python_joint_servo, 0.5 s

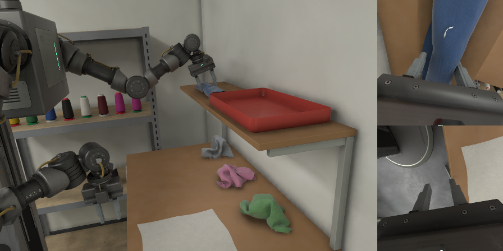R joints -16 21 -37 128 20 -100 -67, 252 -194 87, 7 0 -100, 100 -1 7, 39. L joints 55 -5 6 74 -19 -112 -77, 718 223 389, 31 -1 -95, -95 6 -31, 57. Torso joints 944. Base. Camera 358 -959 592, 20 93 -30, 97 -23 -7
right.servo_j([-0.281, 0.369, -0.650, 2.234, 0.349, -1.745, -1.169])
right.gripper.move(0.039)
left.servo_j([0.958, -0.086, 0.102, 1.296, -0.340, -1.951, -1.349])
left.gripper.move(0.057)
torso.move(0.944)
base.move(0.000, 0.000, 0.000)

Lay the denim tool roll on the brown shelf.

left.servo_j([1.011, -0.076, 0.090, 1.198, -0.331, -1.927, -1.343])
left.gripper.move(0.077)
